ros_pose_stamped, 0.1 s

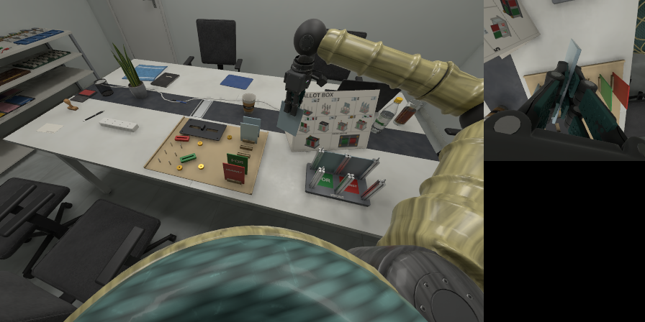R 631 -354 316, 0 0 -100, -55 84 0, 3. Base. Head -15 51. Camera 124 -21 711, 61 -16 -78, -26 -97 0
pose: {position: {x: 0.6312, y: -0.3537, z: 0.3162}, orientation: {x: 0.285, y: -0.959, z: 0.001, w: 0.001}}
gripper: {position: 0.0032}
base: {forward: 0.0000, left: 0.0000, turn_left: 0.000}
head: {pan: -0.260, tilt: 0.890}

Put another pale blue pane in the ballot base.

pose: {position: {x: 0.5983, y: -0.3928, z: 0.3167}, orientation: {x: 0.207, y: -0.978, z: 0.000, w: 0.001}}
gripper: {position: 0.0000}
base: {forward: -0.0001, left: 0.0000, turn_left: 0.000}
head: {pan: -0.259, tilt: 0.890}
